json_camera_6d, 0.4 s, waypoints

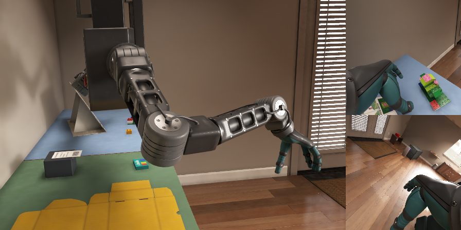R 375 161 1025, 3 97 23, 97 -9 24, 96, tips 15 -12 123, 21 106 124, 4 106 125, -13 107 122. L -340 -210 2114, 15 96 23, -8 25 -97, 47, tips 15 -4 123, 15 -89 124, 6 -44 74, -10 -40 66. Base. Camera 1334, -3 -97 -23
{"right": {"position": [0.375, 0.161, 1.025], "rotation": [-0.252, -0.219, 0.943, 0.967, -0.087, 0.238], "gripper": 0.096, "thumb": [0.015, -0.012, 0.123], "index": [0.021, 0.106, 0.124], "middle": [0.004, 0.106, 0.125], "ring": [-0.013, 0.107, 0.122]}, "left": {"position": [-0.340, -0.210, 2.114], "rotation": [0.985, -0.130, -0.110, -0.075, 0.246, -0.966], "gripper": 0.047, "thumb": [0.015, -0.004, 0.123], "index": [0.015, -0.089, 0.124], "middle": [0.006, -0.044, 0.074], "ring": [-0.010, -0.040, 0.066]}, "base": [0.000, 0.000, 0.000]}

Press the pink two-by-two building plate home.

{"right": {"position": [0.375, 0.161, 1.025], "rotation": [-0.251, -0.219, 0.943, 0.967, -0.086, 0.238], "gripper": 0.096, "thumb": [0.015, -0.012, 0.123], "index": [0.021, 0.106, 0.124], "middle": [0.004, 0.106, 0.125], "ring": [-0.013, 0.107, 0.122]}, "left": {"position": [-0.342, -0.205, 2.113], "rotation": [0.986, -0.134, -0.097, -0.063, 0.241, -0.969], "gripper": 0.047, "thumb": [0.015, -0.005, 0.123], "index": [0.015, -0.089, 0.124], "middle": [0.006, -0.044, 0.074], "ring": [-0.010, -0.041, 0.065]}, "base": [0.000, 0.000, 0.000]}
